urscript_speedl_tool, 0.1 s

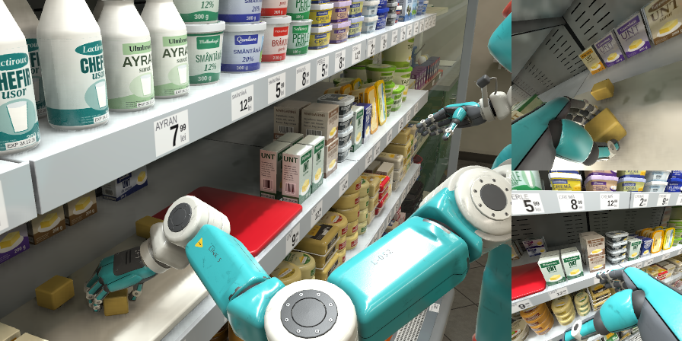R 324 271 960, -78 57 -26, -31 1 95, 63, tips 10 -8 81, 14 69 82, 3 70 83, -8 70 80, -19 69 68. L -183 389 606, -25 92 29, 96 19 22, 31, tips 10 -10 82, 14 -51 83, 3 -51 83, -8 -51 80, -18 -53 72. Camera 421, 0 34 94, 100 0 0

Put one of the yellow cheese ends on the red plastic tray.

speedl(in_tool([0.000, 0.000, 0.000, 0.00, 0.00, 0.00]), a=5) # right
rq_move(0) # right
set_thumb([0.000, 0.000, 0.000]) # right
set_index([0.000, 0.000, 0.000]) # right
set_middle([0.000, 0.000, 0.000]) # right
set_ring([0.000, 0.000, 0.000]) # right
set_little([0.000, 0.000, 0.000]) # right
speedl(in_tool([0.000, 0.000, 0.000, 0.00, 0.00, 0.00]), a=5) # left
rq_move(202) # left
set_thumb([0.000, 0.000, 0.000]) # left
set_index([0.000, 0.015, 0.000]) # left
set_middle([0.000, 0.016, 0.000]) # left
set_ring([0.000, 0.016, 0.000]) # left
set_little([0.000, 0.014, 0.001]) # left
